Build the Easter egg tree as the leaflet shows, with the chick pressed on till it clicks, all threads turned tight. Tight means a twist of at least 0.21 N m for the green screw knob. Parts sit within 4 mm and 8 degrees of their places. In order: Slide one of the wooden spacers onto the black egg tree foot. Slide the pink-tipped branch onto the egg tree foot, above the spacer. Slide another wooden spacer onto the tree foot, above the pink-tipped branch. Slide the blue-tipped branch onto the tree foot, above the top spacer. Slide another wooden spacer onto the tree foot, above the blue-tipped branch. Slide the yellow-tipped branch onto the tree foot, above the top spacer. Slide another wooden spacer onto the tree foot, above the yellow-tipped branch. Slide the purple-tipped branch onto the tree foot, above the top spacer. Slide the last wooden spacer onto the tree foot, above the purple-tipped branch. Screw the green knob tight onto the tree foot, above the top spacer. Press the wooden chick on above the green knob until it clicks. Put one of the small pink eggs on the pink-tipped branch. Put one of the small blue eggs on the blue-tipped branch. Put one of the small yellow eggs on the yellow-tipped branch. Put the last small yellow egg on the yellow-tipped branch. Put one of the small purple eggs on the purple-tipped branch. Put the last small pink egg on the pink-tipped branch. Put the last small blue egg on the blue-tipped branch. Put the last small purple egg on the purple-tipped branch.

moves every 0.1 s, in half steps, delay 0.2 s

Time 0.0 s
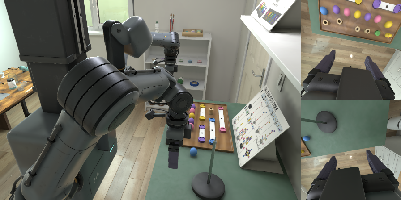C529 R520634393500600500479500402094e482543326 L528649565500600500479500402094e467564522

hold
R500498500 L500498500
R500490500e500490500 L500490500e500490500
R500478500e500478500 L500478500e500478500
R500470500e502468499 L501468502e500468500
R500462500e500462500 L500462500e500462500
R500454500e498458501 L500454500e501458497
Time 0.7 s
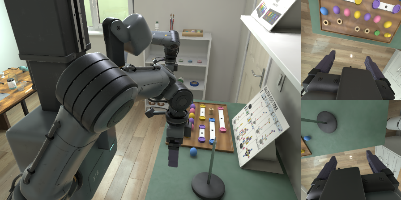C529 R520631393500600500479500402094e482538326 L528645565500600500479500402094e467560522

R500448500e494456500 L500448500e500456496
R500454500e496458500 L500454500e501458497
R500460500e500460500 L500460500e500460500
R500462500e503460501 L500462500e500460500
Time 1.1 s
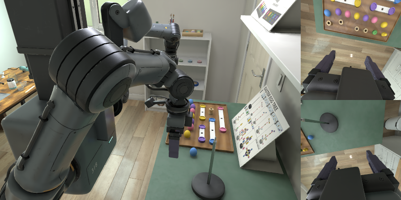C529 R520620393500600500479500402094e481529326 L528635565500600500479500402094e467550522

R500460500e500460500 L500460500e500460500
R500462500e500462500 L500462500e500462500
R500464500e502462499 L500464500e500462500
R500462500e500460500 L500462500e500460500
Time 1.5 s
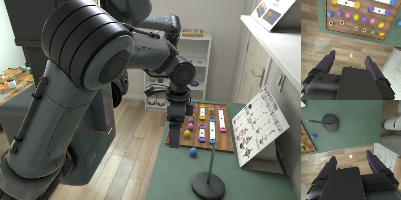C529 R520611393500600500479500402094e481520326 L528626565500600500479500402094e467541522

R500462500e500460500 L500462500e500462500
R500460500e500460500 L500460500e500462500
R500462500e502460499 L500462500e500462500
R500460500e502460499 L500462500e500460500
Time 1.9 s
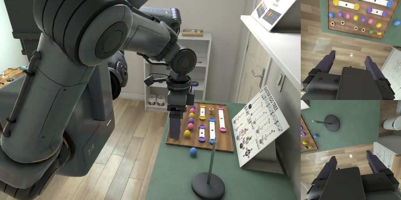C529 R520603393500600500479500402094e481511326 L528617565500600500479500402094e467533522

R500460500e500460500 L500462500e500460500
R500460500e500460500 L500460500e500460500
R500462500e500460500 L500460500e500460500
R500462500e500460500 L500460500e500460500
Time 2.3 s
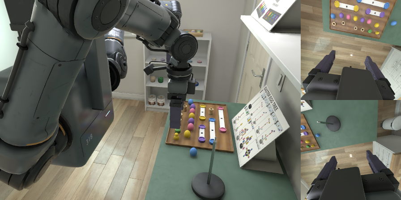C529 R520594393500600500479500402094e481502326 L528608565500600500479500402094e467523522

R500460500e500460500 L500460500e500462500
R500460500e500460500 L500460500e500462500
R500462500e502462499 L500464500e498462501
R500470500e504464500 L500470500e499464503
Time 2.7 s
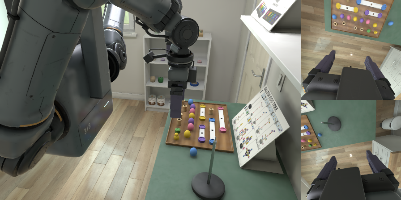C529 R520585393500600500479500402094e481493326 L528599565500600500479500402094e467515522

R500480500e507472502 L500480500e500474504
R500490500e504486500 L500490500e499486503
hold
hold
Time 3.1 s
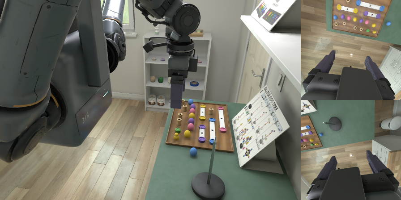C529 R520579393500600500479500402094e482487326 L528594565500600500479500402094e467509522

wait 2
L500498500
L502500499
L505504496498502501500
L510514488496506501500
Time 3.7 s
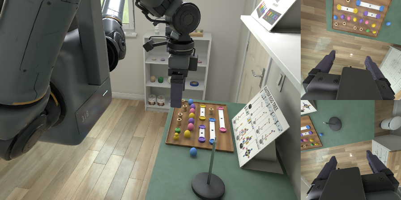C529 R520579393500600500479500402094e482487326 L528594565500600500479500402094e467509522

L516524481496510501500
L524532472494514502500
L529542463491518504500
L530552454489520504500
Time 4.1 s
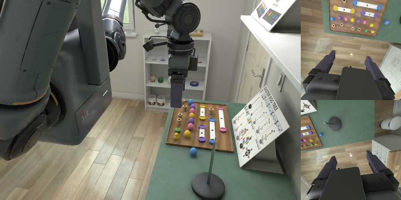C529 R520579393500600500479500402094e482487326 L532599561499600497472496404094e470511523

L530562444484522504500
L531570435482526505500
L530578427480528503500
L524584418477528502500
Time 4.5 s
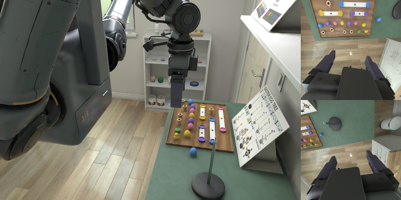C529 R520579393500600500479500402094e482487326 L538612549493599486456485412094e478518526

L518590407474530504500
L511594400471530502500
L502594392468528499500
L491592386463526499500
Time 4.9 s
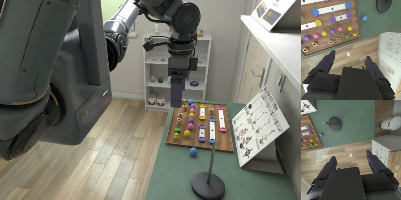C529 R520579393500600500479500402094e482487326 L543632529486594469438467429094e487531530

L481588383461524498500
L472584382459522494500
L467576384459518492500e492592512
L461566386456512491500e482590509
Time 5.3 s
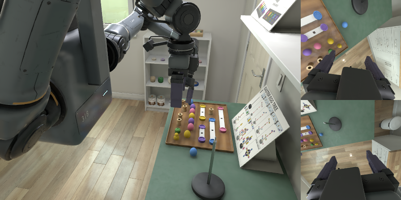C529 R520579393500600500479500402094e482487326 L538652503479582446426451454094e490551534

L456554395457506488500e465590509
Re500500500 L454544402458502486500e451590506
L455536415460496485500e439586502
L453528432461490483500e420580498
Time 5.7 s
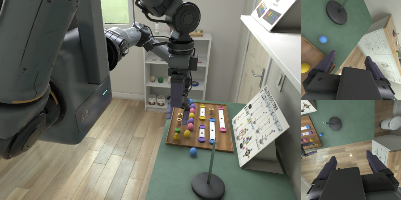C529 R520579393500600500479500402094e482487326 L529664479481562424419447476094e482571536

L457516448464484479500e408568494
L459514466473480478500e400558489
L469512480483474477500e391546484
L481514494493470475500e386538475
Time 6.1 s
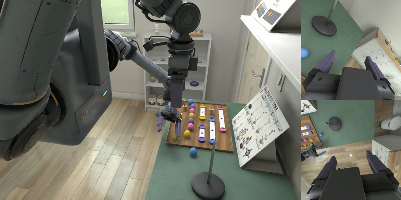C529 R520579393500600500479500402094e482487326 L519669467498542409414454481094e463586534

L493520505503466473500e390528469
L513524512514460475500
L534526521524454478500
L553524533530446482500
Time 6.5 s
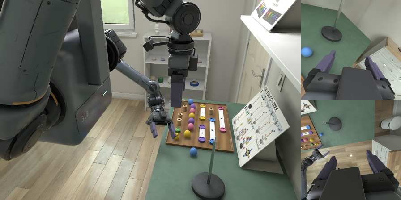C529 R520579393500600500479500402094e482487326 L518673467530540413414472457094e438593528

L564518544531440486500
L564508555531438491500e430530439
L556496564526436496500e441526441
L543488574520432501500e447526439
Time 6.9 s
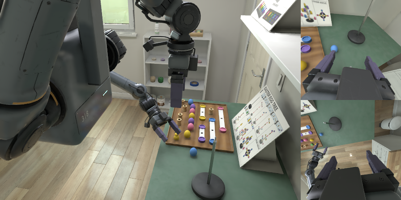C529 R520579393500600500479500402094e482487326 L530677477566552446439495421094e420600515

L526484580514432503500e452526435
L510480582510432505500e457526433
L495478581507434506500e462524433
L478480577503436507500e467520436
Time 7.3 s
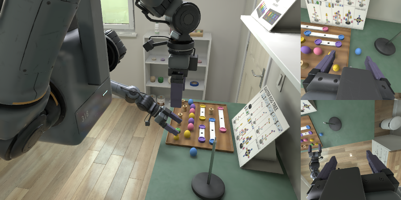C529 R520579393500600500479500402094e482487326 L536674495581558492486505401094e409605501

L464482569498438507500e472518438
L454484560497440508500e475516439
L447486552495444508500
L445488542492448507500
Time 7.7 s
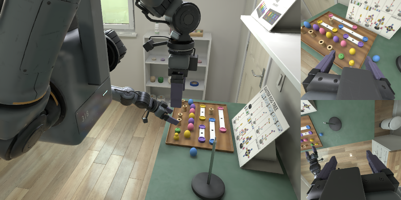C529 R520579393500600500479500402094e482487326 L528670511572563529533506406094e402609488

L444492532490452508500
L444494521488456509500
L448494515489462506500e491506465
L452496510491468505500
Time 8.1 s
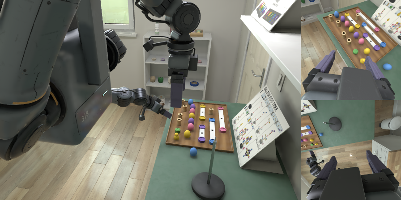C529 R520579393500600500479500402094e482487326 L517668518556569547562503422094e399610479

L457498506491472505500
L465498503491476504500
L471498502494482502500
L479500501497488503500
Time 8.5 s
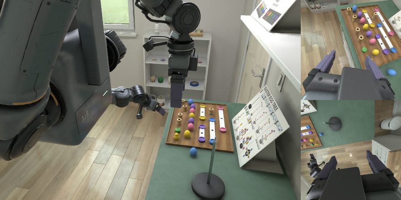C529 R520579393500600500479500402094e482487326 L505667520539575553580500440094e397611470

L489500500496492501500
hold
hold
hold
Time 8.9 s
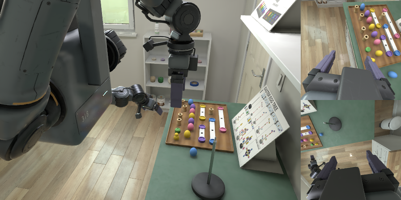C529 R520579393500600500479500402094e482487326 L502667520535577554584500446094e397612468

B499501499
B496503495
B491506489
L498500501 B485510482
B480514475
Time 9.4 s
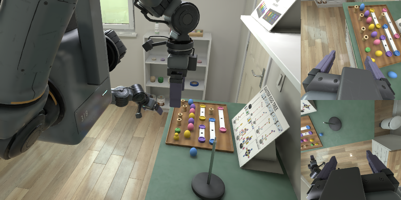C529 R518579393500600500478500403094e479487327 L503667521536577553583500444094e397612470

B475518469
B470522463
B465525458
B462528453
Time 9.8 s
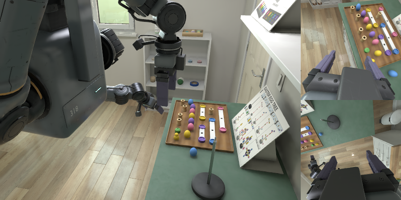C529 R509579396500600500469500405094e464487334 L506667524541577550577500437094e395612484

B458531447
B455534443
B452536440
B450538436
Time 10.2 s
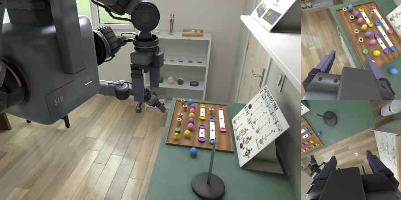C529 R493579403500600500454500411094e439487349 L510667530548577542566500425094e395612508

B447540433
B445541431
B445542430
B445543429
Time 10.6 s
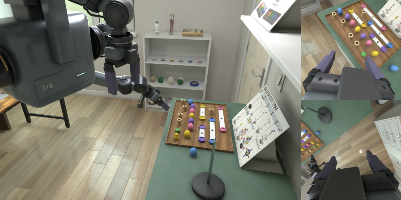C529 R478579413500600500439500421094e418487366 L517667535555577533552500415094e399612530

B444544429
B444543429
B445542430
B446541431
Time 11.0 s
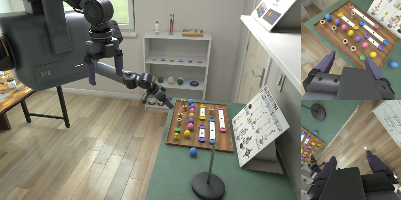C529 R459579431500600500421500438094e387487405 L528667540561577519529500404094e414612568

B447540434
B450538437
B453536440
B456533444
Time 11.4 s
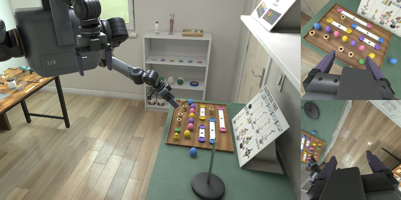C529 R448579450500600500410500456094e372487438 L537667542564577506509500400094e431612593

B459530448
B462527453
B466524458
B471521464
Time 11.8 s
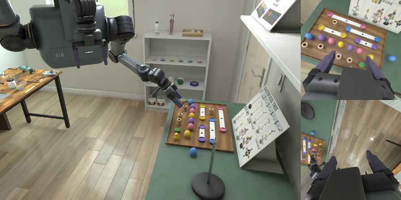C529 R442579464500600500405500470094e366487461 L544667542564577496494500400094e445612606

B476517470
B481513477
B486510483
B492506489
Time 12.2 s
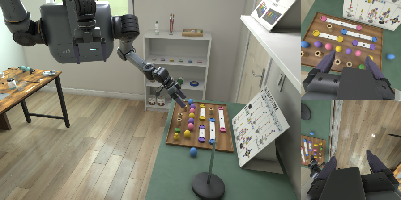C529 R439579475500600500402500481094e363487484 L550667542563577489483500401094e460612618

B497502496
hold
hold
hold
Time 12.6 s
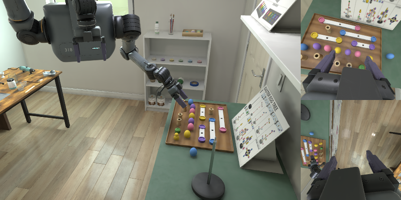C529 R439579477500600500402500482094e363487487 L550667541563577487481500402094e462612619

hold
L496508500500500500460e489506493
L491516499500500500460e475514484
L484530497500502500460e460518474
L480542497
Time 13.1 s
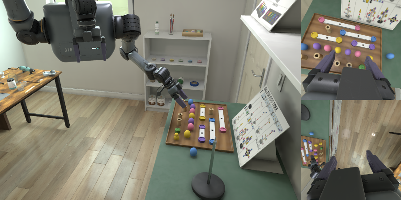C529 R439579477500600500402500482094e363487487 L550668541563577488481500402094e461612619

L476550498500500500462
L478552498
L482554498500502500500
L489556498
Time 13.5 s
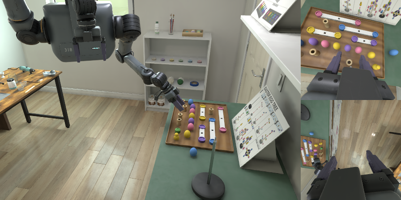C529 R439579477500600500402500482094e363487487 L545678541563577487480500402043e453616613

L497558499
L503558497
L507552497
L506542498
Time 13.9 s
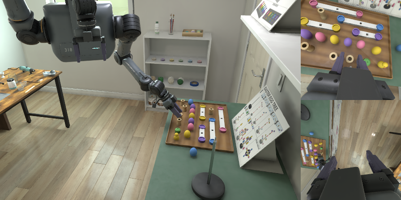C529 R439579477500600500402500482094e363487487 L544691540563577487479500402041e454619610

L504530499
L502518499
hold
hold
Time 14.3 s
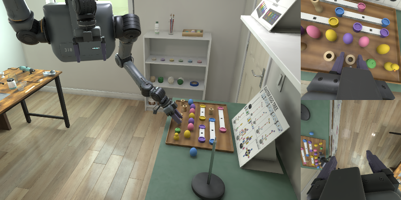C529 R439579477500600500402500482094e363487487 L545699540563577487479500402041e455622608

L500500500500500500472
hold
L500502500
hold
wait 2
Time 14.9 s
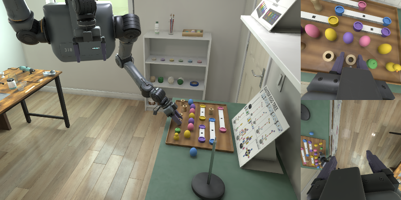C529 R439579477500600500402500482094e363487487 L545700540563577487479500402036e455622608

hold
hold
L500490500
L500476500
L502458495500502500500
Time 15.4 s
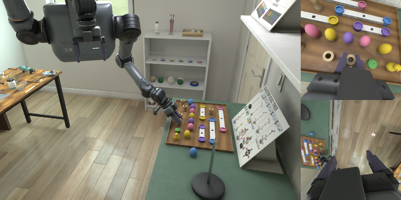C529 R439579477500600500402500482094e363487487 L545699540563577487479500402027e455621608

L504446488
L511444466502506499500
L518450442500512500500e535518491
L525456420500516500500e552530480
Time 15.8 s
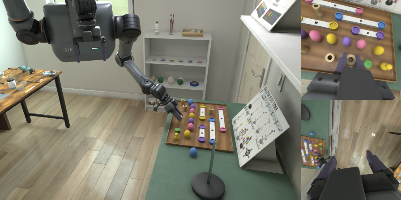C529 R439579477500600500402500482094e363487487 L545690538562577486478500402027e456621609

L527460406500518500500e559540465
L526460398500518500500e561540458
L524458401500520500500e561538453
L523456403500520500500
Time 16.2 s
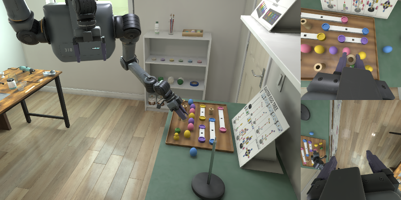C529 R439579477500600500402500482094e363487487 L551680519560577478466500406027e468629602

L519452405500520500500
L515446404498520501500
L511444406498520501500
L509444407500520500500
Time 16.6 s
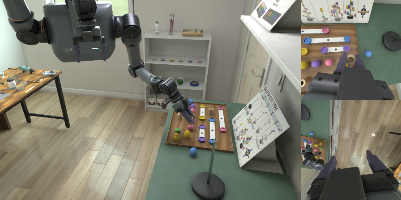C529 R439579477500600500402500482094e363488487 L555669497556577469452500412027e479636589

L509444407500520500500
L511444406500520500500
L509446405500520500500
L511446404499518498500
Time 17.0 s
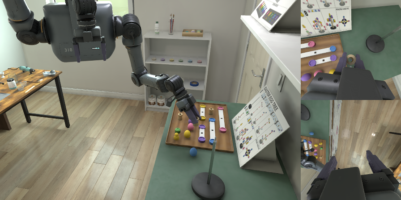C529 R439579477500600500402500482094e363488488 L558657476551577461439500421027e484643567

L511448404499518498500
L511448404500520500500
L509448405498522501500
L509446405498524501500
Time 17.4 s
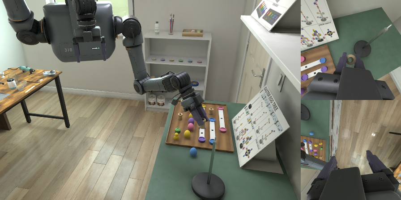C529 R439579477500600500402500482094e363488488 L560645455545577454428501431027e489643544

L509448407500526500500
L508452409500524500500
L505458419500522500500
L504470437500520500500
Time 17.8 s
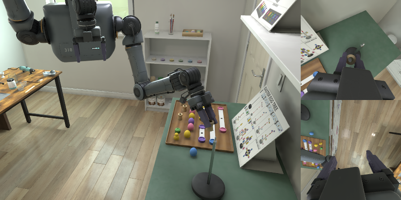C529 R439579477500600500402500482094e363488488 L562634434535577446416500446027e491636519

L504482454500514500500
L503494473499508498500
L502500489
L499504496
